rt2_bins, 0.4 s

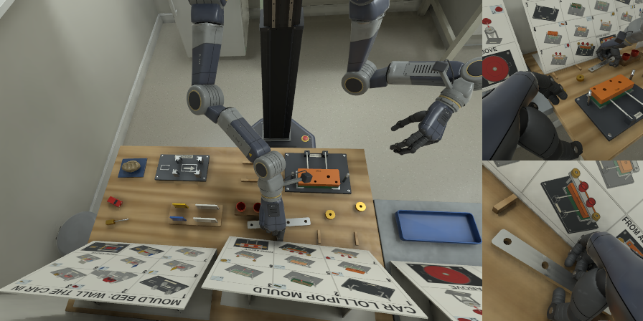R 609 -7 815, 0 0 -100, 99 11 0, 20, tips 17 23 106, 17 71 107, 6 44 74, -10 40 66, -21 39 60. L 374 337 971, -1 -59 -81, -97 21 -14, 64, tips 15 -7 124, 24 -86 125, 6 -87 125, -10 -40 66, -22 -39 59. Base. Camera 805 -30 1647, -45 -12 -88, -7 99 -10

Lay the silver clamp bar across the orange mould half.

0 128 128 128 128 128 128 219 129 132 128 128 125 128 128 128 128 128 128 128 128 128 128 128 128 128 128 128 128 84 128 128 128 128 128 128 128 128 128 128 128 128 128 128 128 128 128 128
